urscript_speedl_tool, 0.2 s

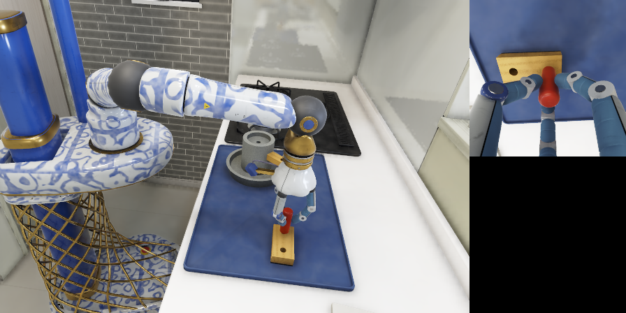R 143 500 524, 0 100 0, 65 0 76, 18, tips 0 -16 147, 16 9 146, -15 9 146. Base. Camera 1429, 3 55 84, 100 -5 0

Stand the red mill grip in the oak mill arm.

speedl(in_tool([0.020, 0.023, -0.093, 0.00, 0.00, 0.00]), a=5)
rq_move(249)
set_thumb([0.000, -0.007, 0.007])
set_index([0.008, 0.003, 0.008])
set_middle([-0.013, 0.004, 0.012])
set_base([0.000, 0.000, 0.00])
